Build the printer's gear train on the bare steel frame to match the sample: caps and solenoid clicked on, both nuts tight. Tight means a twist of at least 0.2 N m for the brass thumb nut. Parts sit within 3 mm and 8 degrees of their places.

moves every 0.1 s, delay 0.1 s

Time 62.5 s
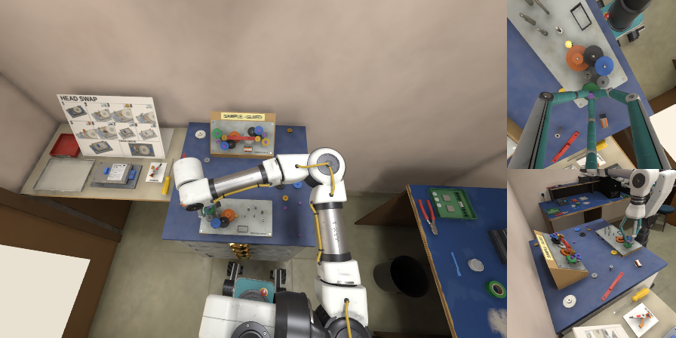C563 R460710316500600500409500459009t500488699i509505699m491505699e552632317

R498503499
R498504499
R499504500
R499504499i488493495m510491495
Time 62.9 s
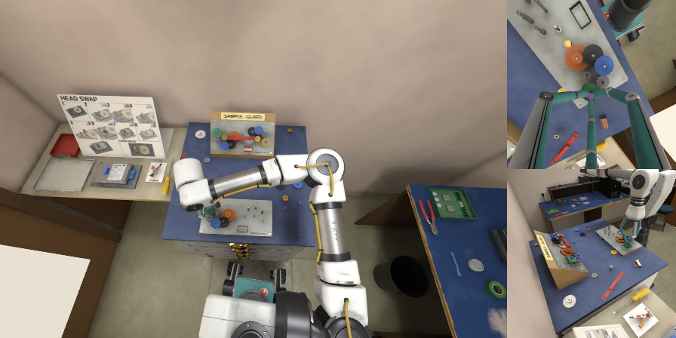C563 R459711316500600500409500459009t500488699i510504699m491505699e551633317

R499503499e500500500
R499502499e500500500
R499501499e500500500
hold
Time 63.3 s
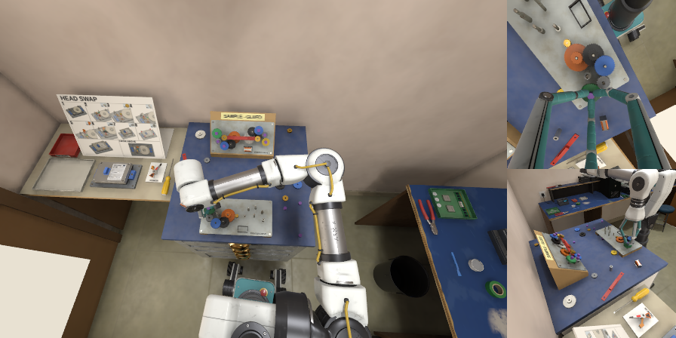C563 R459712316500600500409500459009t500488699i509504699m491505699e551633317

hold
hold
Rt500508497i492494497m508494497
Rt500503499i497498499m503498499
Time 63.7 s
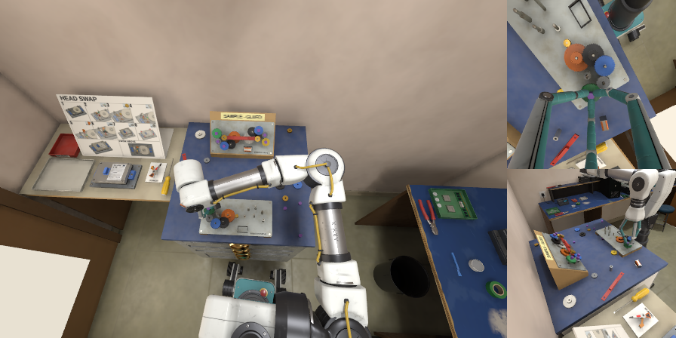C563 R459712316500600500409500459009t500488699i509504699m491505699e551633317

Rt500499500i501500500m499500500
Rt500499500i501501500m499501500
Rt500498500i502501500m498501500
Rt500498500i502501500m498501500
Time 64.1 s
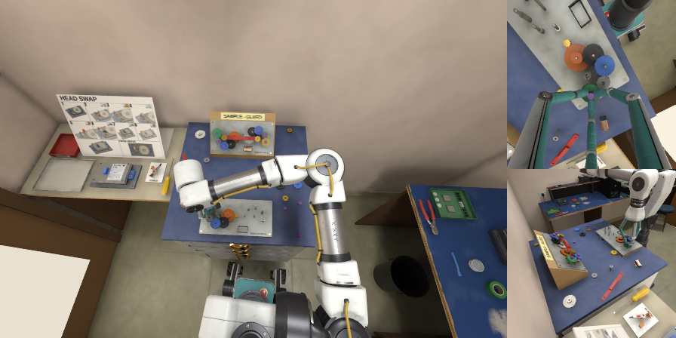C563 R459712316500600500409500459014t500485699i511506699m489506699e551633317

Rt500495500i505503500m495502500
Rt500496500i505503500m496503500
Rm496502500
hold
R500498499i501501500m499501500
